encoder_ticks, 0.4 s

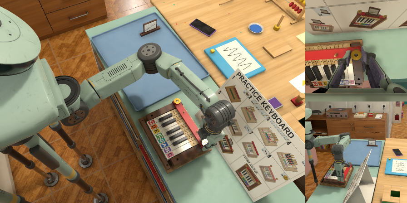R joints -10 97 79 94 -98 -101 99, 646 -320 82, 0 0 -100, -8 -100 0, 28. Torso joints 530. Base. Camera 293 -545 1012, 23 45 -86, 89 -46 0
1933,3150,2947,3122,938,904,3177,28,530,0,0,2048

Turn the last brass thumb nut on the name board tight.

1936,3149,2947,3118,938,902,3734,0,531,0,0,2048
